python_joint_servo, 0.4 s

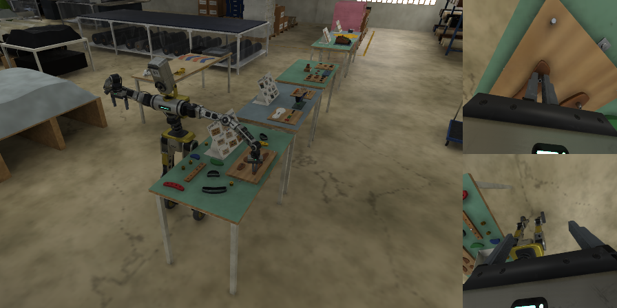R joints 128 47 -85 101 -55 115 -117, 348 -206 450, 0 0 -100, 0 -100 0, 110. L joints 81 92 -144 33 -32 62 -51, 101 777 44, 0 0 -100, 43 -90 0, 10. Torso joints 486. Base. Camera 1741 1388 1313, -75 -37 -54, -45 89 1
right.servo_j([2.239, 0.824, -1.482, 1.770, -0.963, 2.013, -2.033])
right.gripper.move(0.110)
left.servo_j([1.421, 1.611, -2.510, 0.567, -0.553, 1.078, -0.883])
left.gripper.move(0.010)
torso.move(0.486)
base.move(0.000, 0.000, 0.000)

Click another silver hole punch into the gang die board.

left.servo_j([1.429, 1.622, -2.483, 0.579, -0.595, 1.080, -0.868])
left.gripper.move(0.025)
